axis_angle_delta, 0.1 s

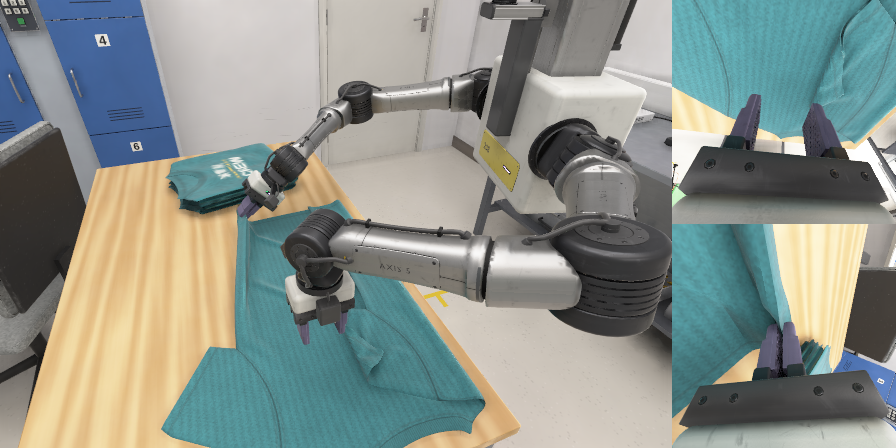R 720 -19 63, 71 22 -67, 64 20 74, 4. L 530 414 121, 0 0 -100, -95 -30 0, 49. Base. Camera 531 830 622, -5 -81 -58, -100 6 0

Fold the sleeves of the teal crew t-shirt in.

right position: 0.2 3.0 0.0; rotation: 0.00 0.00 1.00 2.5; gripper: 0.0
left position: -1.8 2.1 0.0; rotation: 0.00 0.00 1.00 2.5
base: -0.1 0.2 -2.2
